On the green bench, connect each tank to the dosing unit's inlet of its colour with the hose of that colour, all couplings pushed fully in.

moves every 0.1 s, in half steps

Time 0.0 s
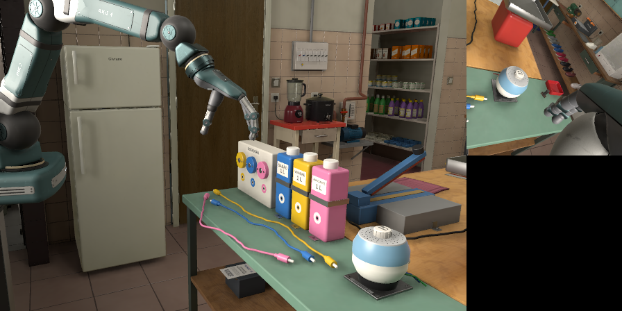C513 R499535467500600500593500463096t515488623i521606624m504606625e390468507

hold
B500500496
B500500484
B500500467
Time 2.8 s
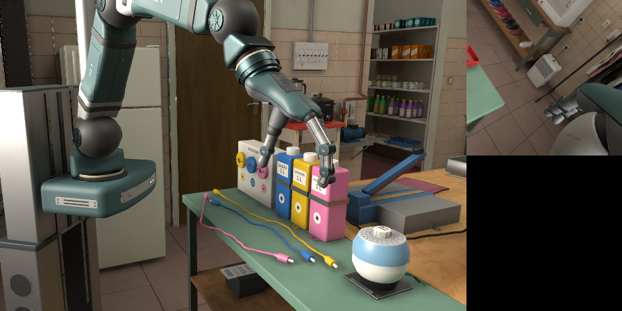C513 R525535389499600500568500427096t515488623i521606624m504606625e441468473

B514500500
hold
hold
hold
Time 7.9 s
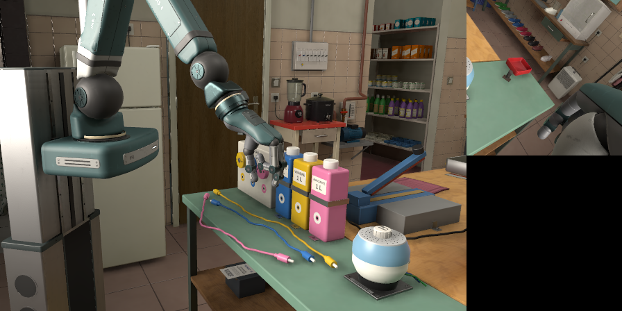C513 R517554440508599505575497434021t515520624i515570625m506543574e439438487

R505544624508482496500i500499500
R514544625508482496500t500503499i500496499
R522544624508480496500t501512498i501490498m500500497
R528544623508478496500t500501500i500501500m500501500
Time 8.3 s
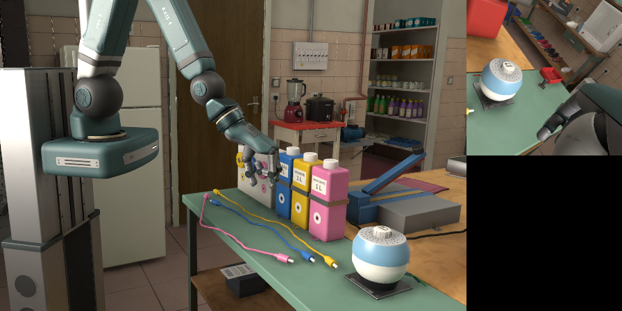C513 R519563465510599511583497445015t516524624i516564624m506543574e443438490

R531542622506476495500t500504500i500497500m500500499
R531542625508474496500t499497501i499507501m500500502
R525540628507474497500
R519540629507474497500
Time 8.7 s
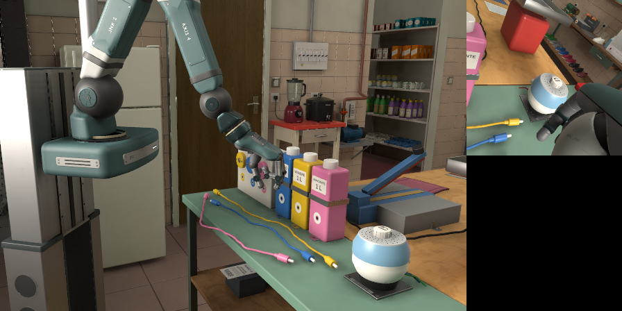C513 R524571486511598516590497457014t515526624i516566625m506543574e454442495

R511540630508476496500
R503540630510476497500
R495540629508476499500
R487540626508476499500
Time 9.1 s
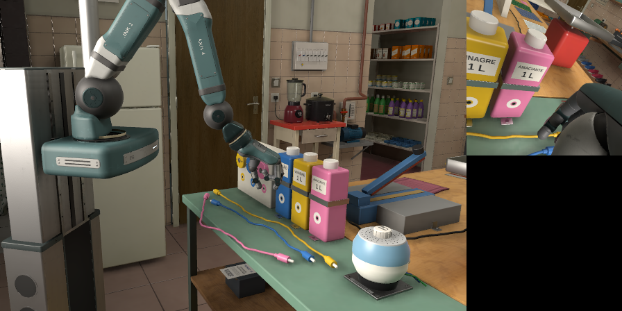C513 R525580514508597523597497476016t515525624i515569625m506544574e463447504

R477542626508476499500
R466542623508476499500
R457542619507476500500
R447544617509476501500
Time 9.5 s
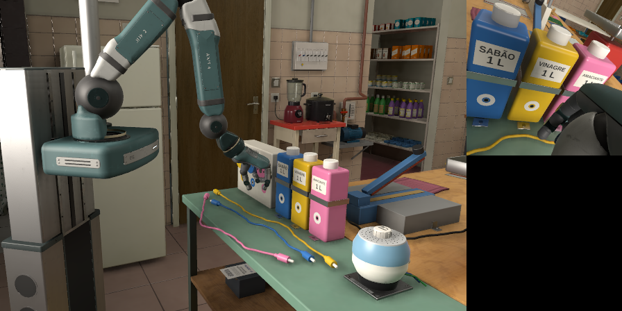C513 R518588538504596529600498492016t515525624i515569625m506544574e470453516

R439544611509476501500
R432544606509476501500
R429544604509476501500
R429546604509474501500
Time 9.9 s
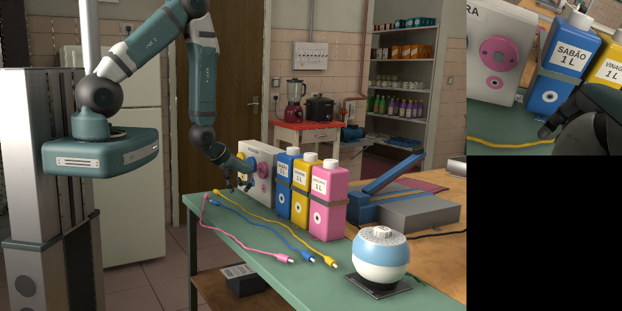C513 R505597559498594534600499509016t515525624i515569625m506544574e472461532

R435542599508476503500
R442538592508480503500
R453532577506484502500
R460528563506486502500
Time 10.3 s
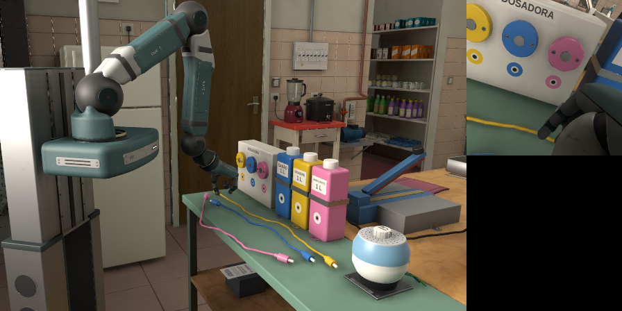C513 R494604575492592538598499522016t515525624i515569625m506544574e471469546

R472520546503490502500
R481512533502494501500
R489506519502496501500
hold
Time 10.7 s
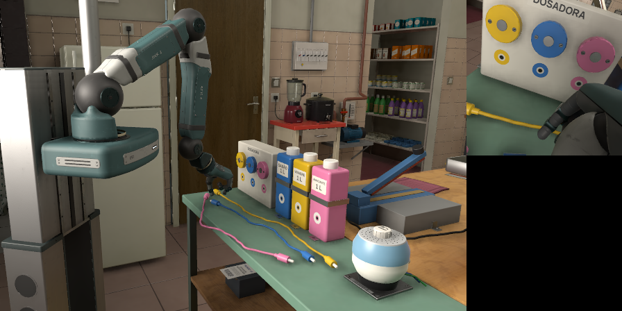C513 R489608583488591539596500529016t515525624i515569625m506544574e469473552

hold
hold
R499506502
R499514504500498500500
